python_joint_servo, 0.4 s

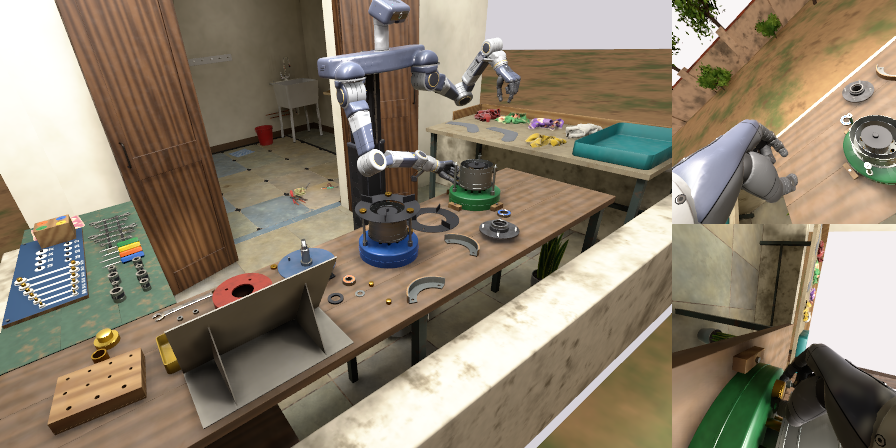R joints 7 33 -109 82 -27 -24 2, 300 219 73, 72 39 -57, -48 88 0, 12, tips 15 26 124, 15 63 125, 7 44 71, -10 40 63, -21 39 57. L joints 90 70 -45 111 81 -101 3, 370 410 423, -1 0 -100, -100 9 0, 16, tips 15 -25 124, 15 -68 126, 6 -44 75, -10 -40 66, -22 -39 60. Torso joints 702. Base. Camera 1405 -1134 782, -76 45 -47, 55 83 -9
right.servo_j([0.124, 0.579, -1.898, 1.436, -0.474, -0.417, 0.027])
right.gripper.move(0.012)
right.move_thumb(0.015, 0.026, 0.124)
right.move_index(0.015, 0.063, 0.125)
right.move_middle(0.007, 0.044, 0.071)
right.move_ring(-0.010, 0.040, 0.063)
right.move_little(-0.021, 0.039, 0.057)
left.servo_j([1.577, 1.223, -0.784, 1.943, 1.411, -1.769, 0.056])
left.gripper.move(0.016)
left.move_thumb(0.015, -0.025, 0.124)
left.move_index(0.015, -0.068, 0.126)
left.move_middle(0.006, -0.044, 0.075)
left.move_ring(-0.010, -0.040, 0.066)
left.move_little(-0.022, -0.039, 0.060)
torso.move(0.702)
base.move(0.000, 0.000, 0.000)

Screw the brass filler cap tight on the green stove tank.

right.servo_j([-0.212, 0.361, -1.525, 1.356, -0.716, -0.813, 0.198])
right.gripper.move(0.000)
right.move_thumb(0.017, 0.052, 0.116)
right.move_index(0.019, 0.038, 0.115)
right.move_middle(0.007, 0.044, 0.066)
right.move_ring(-0.010, 0.040, 0.058)
right.move_little(-0.021, 0.039, 0.053)
left.servo_j([1.577, 1.222, -0.785, 1.943, 1.409, -1.768, 0.055])
left.move_little(-0.021, -0.039, 0.060)
